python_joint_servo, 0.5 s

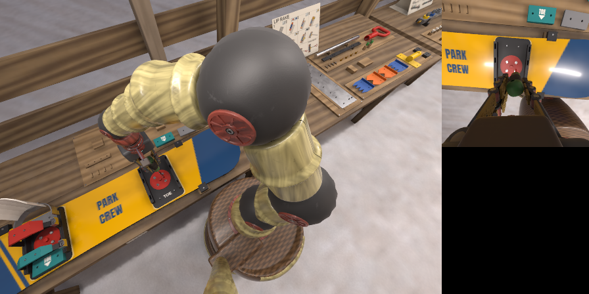R joints -29 -7 30 109 0 48 27, 413 212 210, 1 0 -100, 4 -100 0, 32. Torso joints 220. Base. Camera 27 155 865, 38 -28 -88, -59 -81 0
arm.servo_j([-0.505, -0.129, 0.528, 1.904, -0.002, 0.830, 0.463])
arm.gripper.move(0.032)
torso.move(0.220)
base.move(0.000, 0.000, 0.000)

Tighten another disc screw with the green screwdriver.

arm.servo_j([-0.494, -0.105, 0.525, 1.879, 0.002, 0.835, -0.618])
arm.gripper.move(0.023)
